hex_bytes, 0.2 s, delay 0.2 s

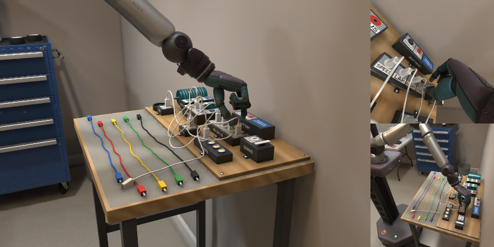R 127 297 846, 22 91 -34, 95 -12 29, 6, tips 15 32 125, 16 62 125, 6 44 73, -10 40 64, -21 39 59. Base. Camera 1190, -1 34 94, 100 2 0

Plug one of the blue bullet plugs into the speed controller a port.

84F72164D8138AB7EEEBF800800800800800800800800800800800800800800800800800800
